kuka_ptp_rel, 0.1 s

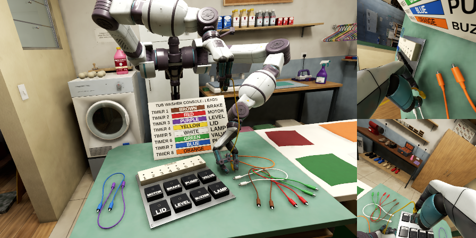R joints 140 16 -112 95 83 -66 83, 747 112 391, -1 4 -100, 100 -1 -1, 0, tips 22 43 152, 24 70 156, 9 56 79. L joints 113 45 -126 105 36 -20 1, 753 148 29, 61 16 -77, -11 99 12, 9, tips 22 -37 153, 23 -79 155, 9 -54 93. Torso joints 510. Base. Camera 1442 -127 536, -93 8 -35, 11 99 -7

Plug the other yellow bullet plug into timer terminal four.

L: PTP_REL {A1 0.13, A2 -0.14, A3 0.10, A4 0.10, A5 0.56, A6 -0.87, A7 0.54}
L: GRIP(9.8)
L: SET_thumb({thumb_x 0.0, thumb_y 1.1, thumb_z 0.0})
